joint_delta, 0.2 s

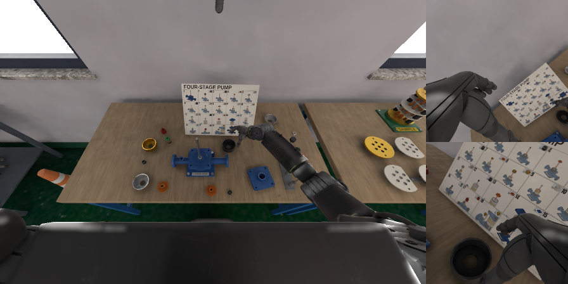R joints 29 27 -41 75 49 -44 13, 566 -123 886, -9 33 -94, 97 26 0, 81, tips 12 -11 103, 20 89 104, 5 90 105, -8 34 55, -18 33 50. L joints 157 10 -121 86 123 -70 62, 477 -10 1467, 0 0 -100, -100 0 0, 81, tips 13 10 103, 18 -89 104, 3 -90 105, -11 -90 102, -24 -88 86. Torso joints 882. Base. Head 0 57. Camera 124 0 1539, 54 0 -84, 0 -100 0

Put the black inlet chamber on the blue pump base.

R500490498500486499511500t500500500i500500500m500501501r500500499l500500500 B500500500
